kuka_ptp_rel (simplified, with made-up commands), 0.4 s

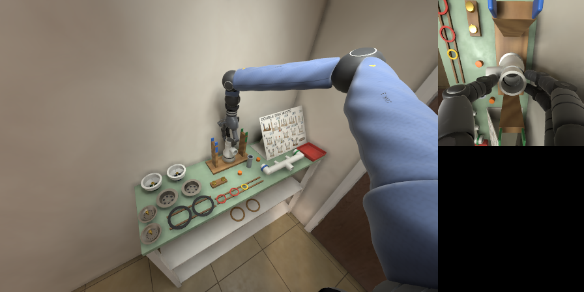R joints 106 30 -112 89 -77 14 130, 858 -180 179, 1 0 -100, 95 31 1, 51, tips 0 -37 177, 15 36 179, -15 36 179. Torso joints 727. Base. Head -8 38. Camera 144 -17 715, 78 -10 -62, -13 -99 0

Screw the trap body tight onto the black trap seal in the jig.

PTP_REL {A1 2.45, A2 -0.61, A3 -4.32, A4 0.64, A5 3.71, A6 2.11, A7 -41.36}
GRIP(58.8)
SET_thumb({thumb_x 0.0, thumb_y -1.2, thumb_z 0.0})
SET_torso({t1 1.5})
